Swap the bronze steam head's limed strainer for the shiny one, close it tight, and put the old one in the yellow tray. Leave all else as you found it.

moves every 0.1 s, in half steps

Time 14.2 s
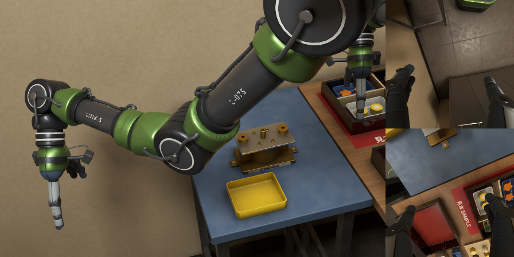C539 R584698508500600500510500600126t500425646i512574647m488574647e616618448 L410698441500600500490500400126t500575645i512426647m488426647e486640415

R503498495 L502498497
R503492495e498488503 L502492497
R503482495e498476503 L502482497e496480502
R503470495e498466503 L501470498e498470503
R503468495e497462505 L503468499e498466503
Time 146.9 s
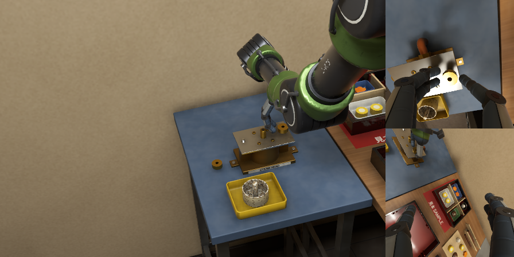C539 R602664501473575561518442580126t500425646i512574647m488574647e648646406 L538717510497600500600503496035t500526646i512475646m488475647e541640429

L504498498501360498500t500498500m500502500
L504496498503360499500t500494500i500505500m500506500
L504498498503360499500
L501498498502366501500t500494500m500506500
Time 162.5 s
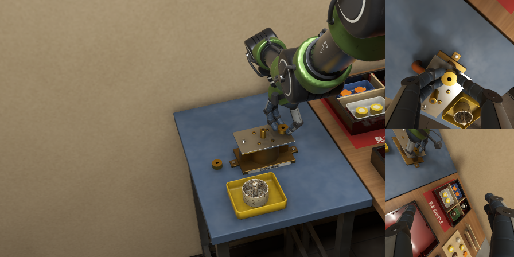C539 R602664501473575561518442580126t500425646i512574647m488574647e648646406 L538718510499600503558503419019t500519645i512484646m488483647e542629443

L501498498499638502500
L499498497499640502500
L499498497499640502500
L501498498501640503500
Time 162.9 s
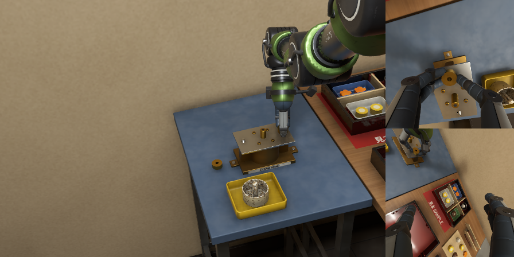C539 R602664501473575561518442580126t500425646i512574647m488574647e648646406 L538718510502600502478502402019t500520645i512484646m488483647e547627446

L501498498501640503500
L501498498502640501500
L500498500502640501500
L500498500503640502500
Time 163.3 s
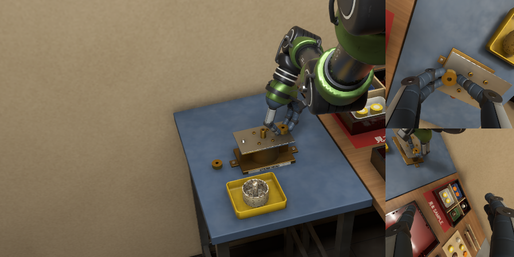C539 R602664501473575561518442580126t500425646i512574647m488574647e648646406 L538718510504600500413503451019t500519645i512484646m488483647e552637435

L502498501503640502500
L502498501503640502500
L503498499503640502500
L503498499503640502500
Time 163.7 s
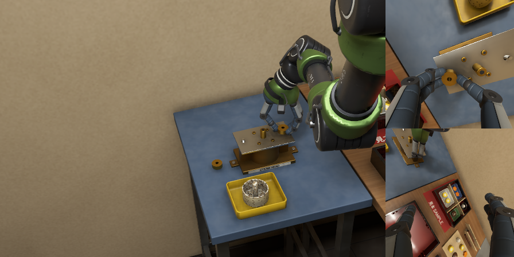C539 R602664501473575561518442580126t500425646i512574647m488574647e648646406 L538718510503600498406504533019t500520645i512484646m488483647e553646420

L503498499504636500500
L503498499503630499500
L503496499504612500500t500491497i500506498m500508497
L503496499504576500500t500498500i500501500m500501500
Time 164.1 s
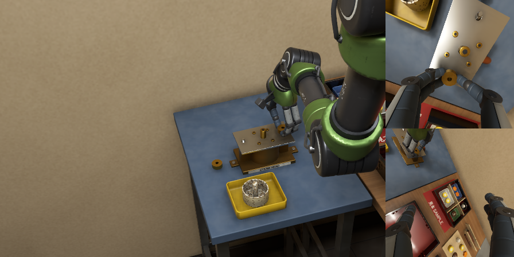C539 R602664501473575561518442580126t500425646i512574647m488574647e648646406 L538718510501600496457504590019t500520645i512484646m488483647e551650410

L502496501504542500500t500501500i500499500m500499500
Lt500502500i500498500m500498500
Lt500503500i500497500m500497500
Lt500506500i500493500m500493500
